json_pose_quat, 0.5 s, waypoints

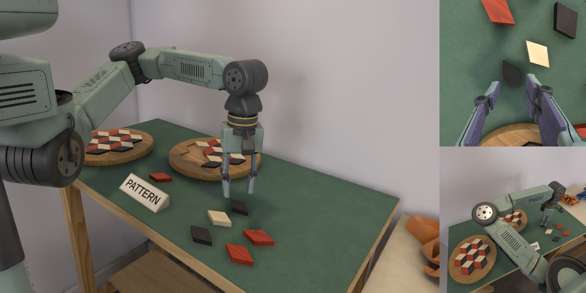R 538 -223 918, 0 1 -100, -69 72 1, 42. Base. Camera 21 -563 1270, 73 56 -38, 62 -79 3
{"arm": {"position": [0.538, -0.223, 0.918], "rotation": [0.004, -0.374, 0.927, 0.005], "gripper": 0.042}, "base": [0.000, 0.000, 0.000]}

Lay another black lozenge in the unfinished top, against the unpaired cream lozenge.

{"arm": {"position": [0.533, -0.229, 0.914], "rotation": [0.002, -0.374, 0.927, 0.002]}, "base": [0.000, 0.001, 0.001]}
